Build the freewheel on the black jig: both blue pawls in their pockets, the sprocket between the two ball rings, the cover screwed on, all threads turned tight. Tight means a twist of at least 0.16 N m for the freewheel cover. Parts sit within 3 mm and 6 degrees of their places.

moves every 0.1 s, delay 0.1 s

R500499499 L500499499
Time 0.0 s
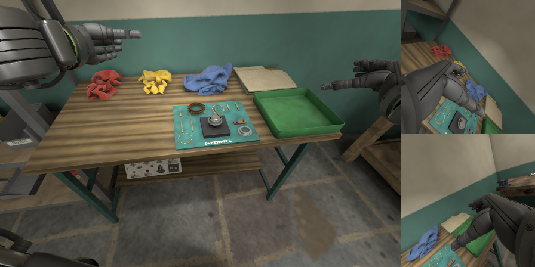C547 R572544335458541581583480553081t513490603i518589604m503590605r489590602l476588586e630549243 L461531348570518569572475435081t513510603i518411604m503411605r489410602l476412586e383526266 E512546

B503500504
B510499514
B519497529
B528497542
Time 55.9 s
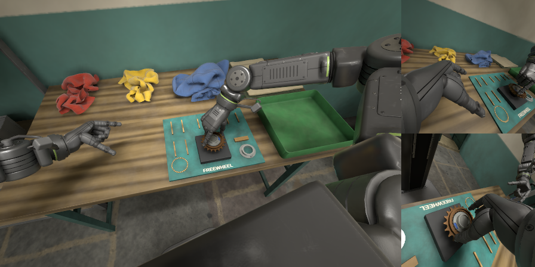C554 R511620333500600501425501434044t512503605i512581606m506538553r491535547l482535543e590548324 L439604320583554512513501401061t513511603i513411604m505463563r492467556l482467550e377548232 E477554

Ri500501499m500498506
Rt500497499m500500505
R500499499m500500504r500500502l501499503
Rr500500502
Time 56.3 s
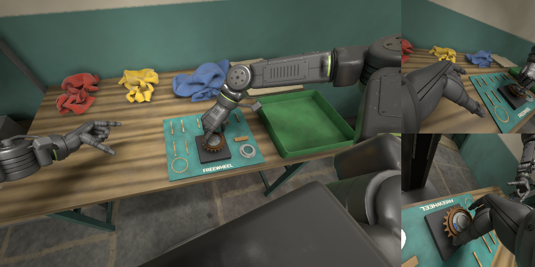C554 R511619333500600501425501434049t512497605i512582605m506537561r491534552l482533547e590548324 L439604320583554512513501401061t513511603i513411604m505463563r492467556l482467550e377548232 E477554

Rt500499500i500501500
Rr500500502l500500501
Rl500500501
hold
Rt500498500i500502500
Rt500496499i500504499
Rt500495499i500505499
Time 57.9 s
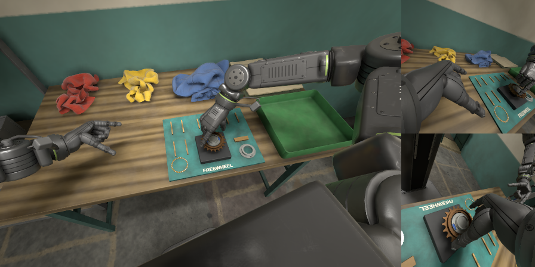C554 R509619332500600501429501430056t512493604i512585605m506537562r491534555l482532550e589548324 L439604320583554512513501401061t513511603i513411604m505463563r492467556l482467550e377548232 E477554

R444501479500451500500t500512488i500488486e416502534
R437503475499445500500t501510488i501491490e405505529
R437506475499445500500t501511492i501490496e401510520 Le500499501
R450518479499457500500t501511496i501490499e418517510
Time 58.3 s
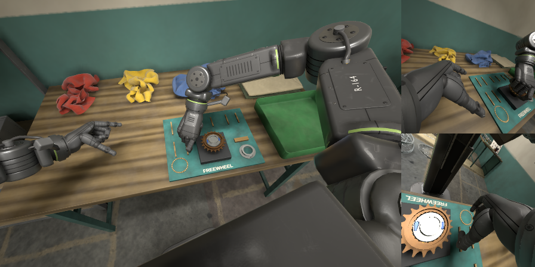C554 R493621326501600501473501404031t513509593i513568592m506537562r491534555l482532550e566548334 L439605320583554512513501401061t513511603i513411604m505463563r492467556l482467550e378548231 E477554

R467531485500472501500t501510498i502488500e442522503
R484535491500485501500t501510499i501495500
R494531496t501507500i501495500
R499523498
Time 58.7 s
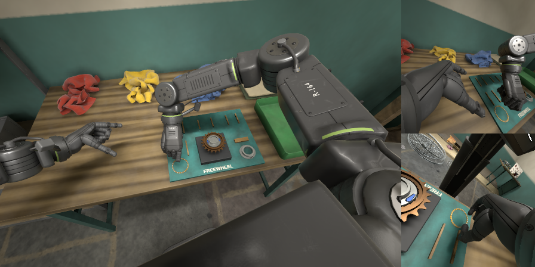C554 R482631321500600500505500400013t514521590i515556591m506537562r491534555l482532550e545555336 L439606320583554512513501401061t513511603i513411604m505463563r492467556l482467550e378549232 E477554

R501515499t499496500
R501509499t499498499i500495498m500500499r500500499l500501499
Rt500501500i499500500m500500501r500500501l501500500
Rt500501500i500499500m499500500r500500501
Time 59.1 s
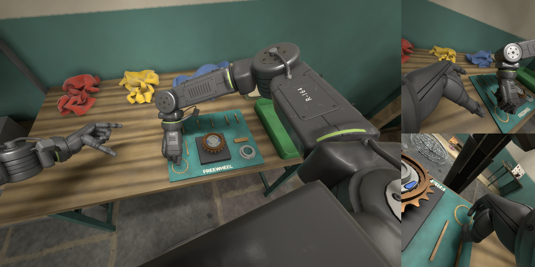C554 R482636321500600500506500400011t514521590i515552591m506537562r491534555l482533549e543560335 L439606320583554512513501401061t513511603i513411604m505463563r492467556l482467550e378549232 E477554

R501501500t500504499i500497499m500500499r500500499l500500499
Rt500501500i500501500m500500501r500499500l500500501
Rt500502500i500499500m501500500r500500499l500501500
Ri499503501m500500501r500500501l500500501
hold
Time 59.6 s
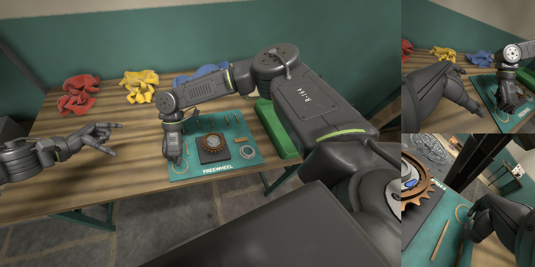C554 R482637321500600500506500400007t514525590i515552591m506536562r492534555l482533550e543560335 L439606320583554512513501401061t513511603i513411604m505463563r492467556l482467550e378549232 E477554

hold
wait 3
R502499500
hold
hold
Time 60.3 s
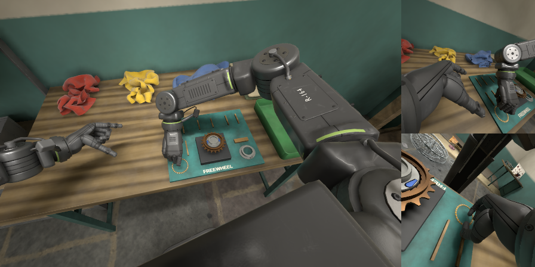C554 R482637321500600500506500400007t514525590i515554591m505536562r492534556l482533550e543560335 L439606320583554512513501401061t513511603i513411604m505463563r492467556l482467550e378549232 E477554

hold
hold
R501506500
R500511502
R500514502
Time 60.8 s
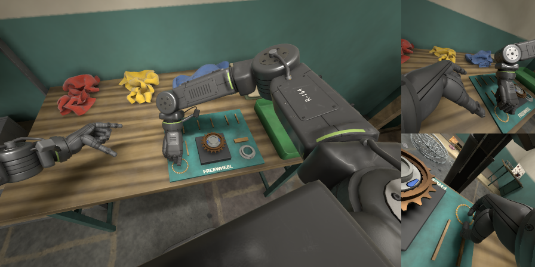C554 R482637322500600500506500400007t514525590i515554591m505536562r492534556l482533550e543560335 L439606320583554512513501401061t513511603i513411604m505463563r492467556l482467550e378549232 E477554

R501512501
R501509500
R501506500
hold
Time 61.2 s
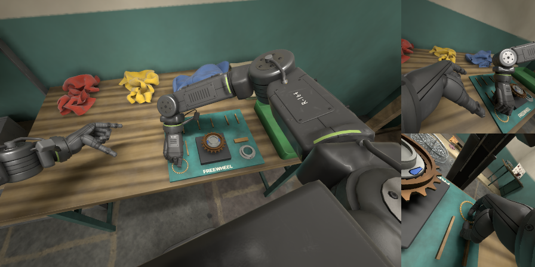C554 R482641322500600500506500400007t514525590i515554591m505536562r492534556l482533550e542563335 L439606320583554512513501401061t513511603i513411604m505463563r492467556l482467550e378549232 E477554

hold
hold
R501500499
hold
R501500499
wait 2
Rt500504500i500495500
hold
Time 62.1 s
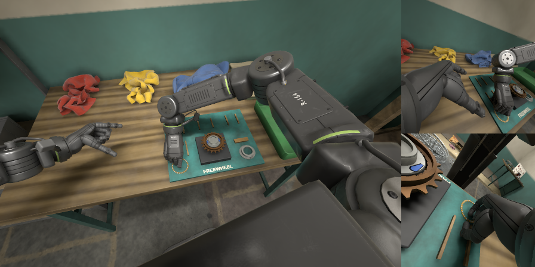C554 R482642322500600500506500400007t514526590i515554591m505536562r492534556l482533550e542564335 L439606320583554512513501401061t513511603i513411604m505463563r492467556l482467550e378549232 E477554

hold
Ri500495500
Rt500502500
Ri500495500
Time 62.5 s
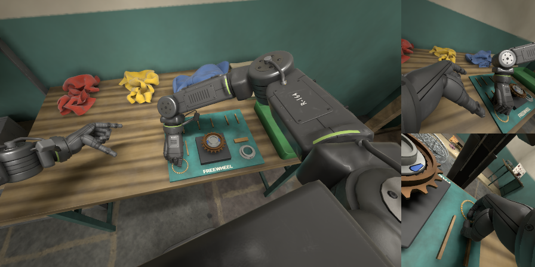C554 R482642322500600500506500400001t514529590i515549591m505536562r492534556l482533550e542564335 L439606320583554512513501401061t513511603i513411604m505463563r492467556l482467550e378549232 E477554

Rt500503500i500495500
Rt500503500
Rt500501500i500500501
Rt501501499i501498499m500500499r500500499
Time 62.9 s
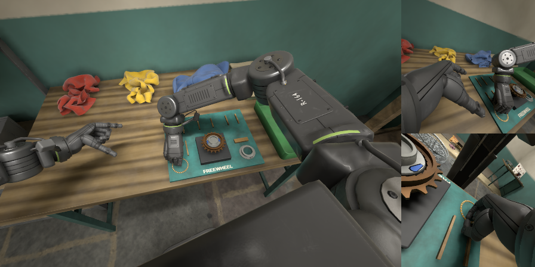C554 R482642322500600500506500400000t514531591i516544592m505536562r492534556l482533550e541564335 L439606320583554512513501401061t513511603i513411604m505463563r492467556l482467550e378549232 E477554

Rt501503498i501496497m500500497r500500497l501500498
hold
Rt500504498m500500497l501500498
Rm500500497r500500498l500500498
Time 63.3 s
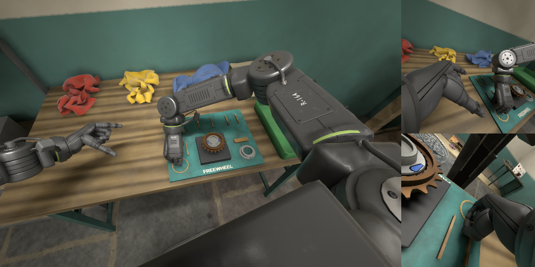C554 R482642322500600500506500400000t515531590i516544592m505536560r492534553l482533549e542564335 L439606320583554512513501401061t513511603i513411604m505463563r492467556l482467550e378549232 E477554

Rr500500498
Rt501504499i501496498m500500497r500500498l500500498
hold
Rm500500498r500501498l501501498
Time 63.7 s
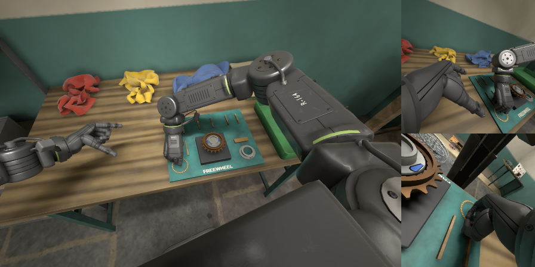C554 R482642322500600500506500400000t514532590i516544592m506537556r492534551l482533546e542564335 L439606320583554512513501401061t513511603i513411604m505463563r492467556l482467550e378549232 E477554

hold
R501498499
R501494499
R501491501i500495497m500501499r500501499l500501499
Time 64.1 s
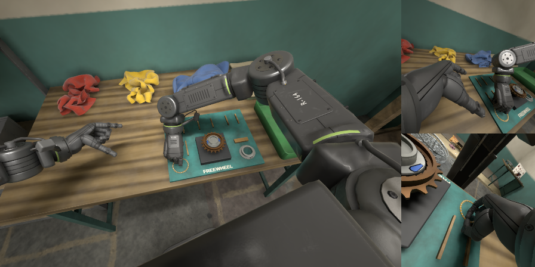C554 R482642322500600500506500400000t515532590i517544592m506536555r492534549l483534545e542564335 L439606320583554512513501401061t513511603i513411604m505463563r492467556l482467550e378549232 E477554

R501489503
R502490508
R504493514e497494501
R505498518e496493500
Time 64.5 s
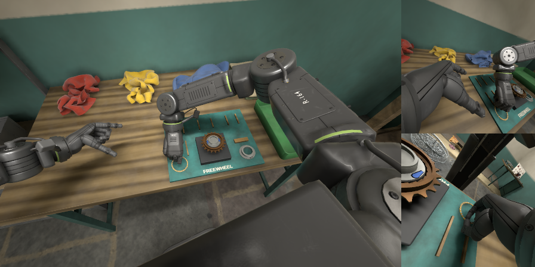C554 R482639323500600500506500400000t515532590i516544592m506537554r492535549l482535544e542562335 L439606320583554512513501401061t513511603i513411604m505463563r492467556l482467550e378549232 E477554

R504502516e493494500
R503503512e493497500
hold
hold
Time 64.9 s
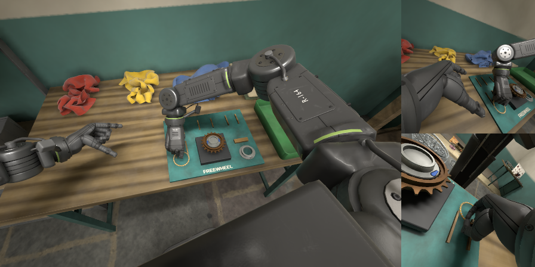C554 R483639328500600500506500400000t515532590i516544592m506537554r492535549l482535544e541560335 L439606320583554512513501401061t513511603i513411604m505463563r492467556l482467550e378549232 E477554

R501500500
hold
hold
Rt500502499i500498499
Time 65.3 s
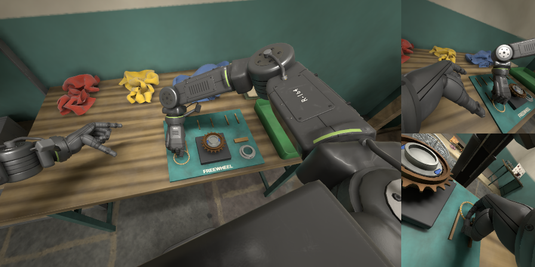C554 R483639329500600500506500400000t515532590i516544592m506537554r492535549l482535544e541560335 L439606320583554512513501401061t513511603i513411604m505463563r492467556l482467550e378549232 E477554

Rt500501500i500499500
Rt500499500i500501500
Rt500498500i500502500
Rt500497500i500503500
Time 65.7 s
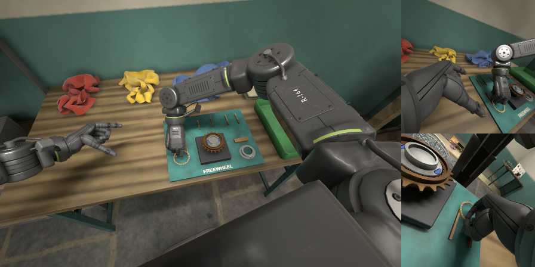C554 R483639329500600500506500400000t515532591i516544592m506537554r492535549l482535544e540560335 L439606320583554512513501401061t513511603i513411604m505463563r492467556l482467550e378549232 E477554

Rt500496500i499504500
Rt500494500i499508500m500499503r500500502l500499502
Rt500496500m500500505l500498503
Rm500500505r500499505l501498503
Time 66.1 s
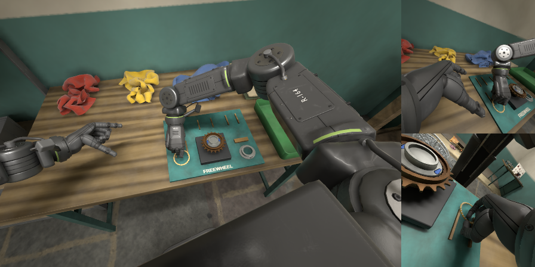C554 R483639329500600500506500400003t514527590i515549592m506537555r492535549l482535544e540560335 L439606320583554512513501401061t513511603i513411604m505463563r492467556l482467550e378549232 E477554

Rm500500505l500498503
R501496499r500499504l500500501
R501490499l500500501
R501485499m500500501l500500501
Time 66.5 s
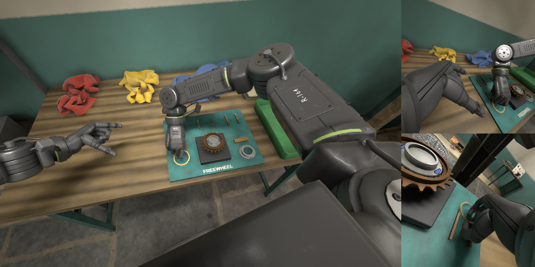C554 R483639329500600500506500400008t514525591i515554592m506537561r492534554l482532548e541560335 L439606320583554512513501401061t513511603i513411604m505463563r492467556l482467550e378549232 E477554

R501484499
R501486500l500500501
R501490500
R501494499
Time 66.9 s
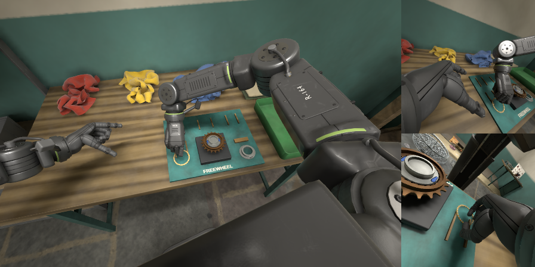C554 R483634329500600500506500400008t514525591i515554592m506537562r492534555l482532549e542557335 L439606320583554512513501401061t513511603i513411604m505463563r492467556l482467550e378549232 E477554

R501496499l500501501
hold
hold
hold
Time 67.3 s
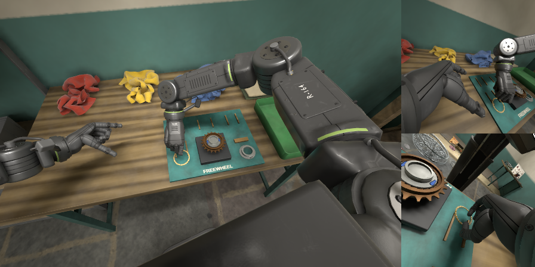C554 R483633329500600500506500400008t514525591i515554592m506537562r492534555l482533550e542557336 L439606320583554512513501401061t513511603i513411604m505463563r492467556l482467550e378549232 E477554

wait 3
Rt500500501i499501501
Rt500494507i498508508
Rt500481513i498521513
Rt500472512i499529510
Rt500473505i500524503
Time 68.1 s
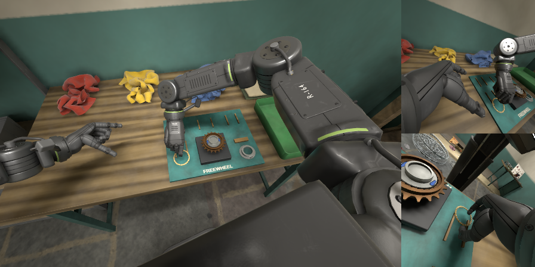C554 R483633329500600500506500400028t515513601i512569604m506537562r492534555l482533550e542557336 L439606320583554512513501401061t513511603i513411604m505463563r492467556l482467550e378549232 E477554

Rt498483500i500514499
Rt498491499
hold
hold
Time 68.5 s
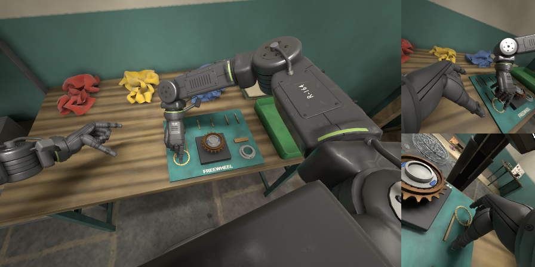C554 R483633329500600500506500400060t513490603i512587604m506537562r492534555l482533550e542557336 L439606320583554512513501401061t513511603i513411604m505463563r492467556l482467550e378549232 E477554

hold
R501499499501511501500t500509501i500495501
R501499499501522502500e521496500
R502499498502536504500t500508501i500495501
R502499497503547505500i500500499e542491499
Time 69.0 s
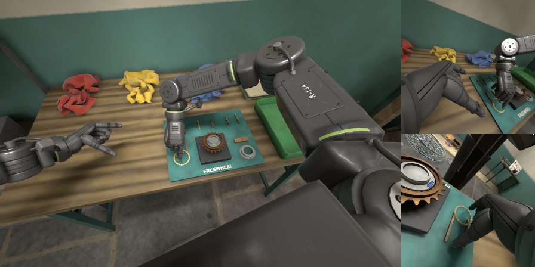C554 R483633329499600501497501400050t513496604i512581606m506537562r492534555l482533550e545557336 L439606320583554512513501401061t513511603i513411604m505463563r492467556l482467550e378549232 E477554

R502499497503554506500t500502500i500502499
R501498497503557507500i500503498e546485495
R501498496503557507500i500503498e540482493 L501499499
R501498494504555506500i500503498e528478494
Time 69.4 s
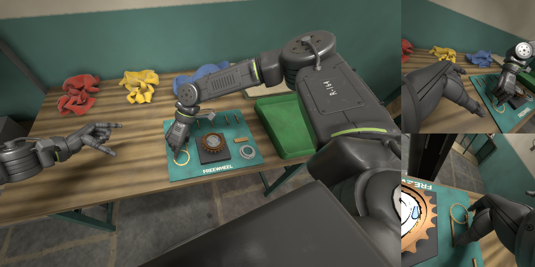C554 R483633329496600506446503416044t513500604i513577607m506537562r492534555l482533550e558553335 L439606320583554512513501401061t513511603i513411604m505463563r492467556l482467550e378549232 E477554

R500496491503546506500t500502501i500506499
R499494490502536506500t500507501i500501500m500500499r500500499l500500499e492462498
R499494486500526504500t500499500i500504499m500500501r499500500l501500500e495477499
R499495485500521503500i500501499e511506498
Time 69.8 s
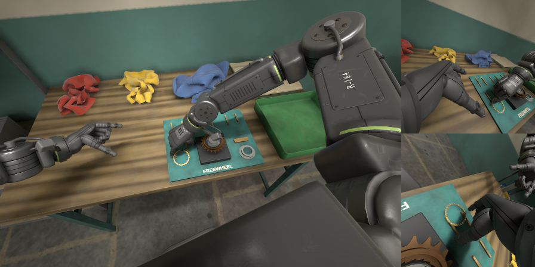C554 R483633328496599514410503456043t513502605i513579607m506537562r492534555l482533550e563544334 L439606320583554512513501401061t513511603i513411604m505463563r492467556l482467550e377549232 E477554

R500496486500520502500t500496499i500502498r500500501
R500496490502521502500i500502499
R500496492503521502500
R500496493503519502500i500503498
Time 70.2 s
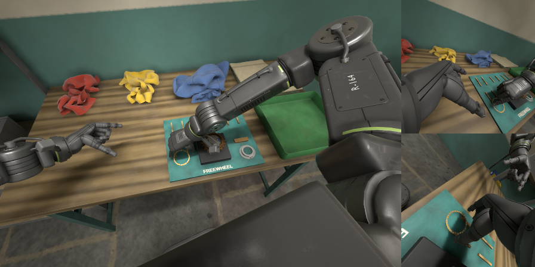C554 R483632323497599514403501477045t513500604i513578607m506537563r492534555l483533550e569548333 L439606320583554512513501401061t513511603i513411604m505463563r492467556l482467550e378549232 E477554

R500497495502515502500t500503501i500505499m500500499
R500497496502510501500t500508501i500499500m500500498r500500498l500500499
R500498497501506501500t500513501i500494501m500500497l500500498
Rt500511500i500492501m500500497r500500497
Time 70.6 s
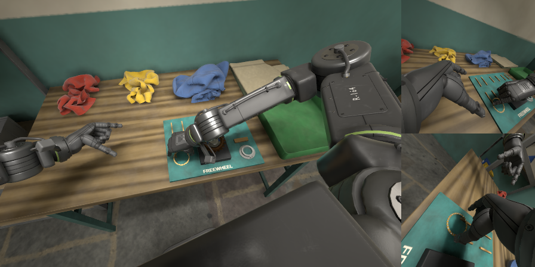C554 R483631322499598517400499494043t513503605i513579607m506537562r492534555l483533550e573557332 L439606320583554512513501401061t513511603i513411604m505463563r492467556l482467550e377549232 E477554

Rt500493499i500507498m500500502r500500501l500500501
R501500499i500507498
Ri500505498
Rt500499500i500501500
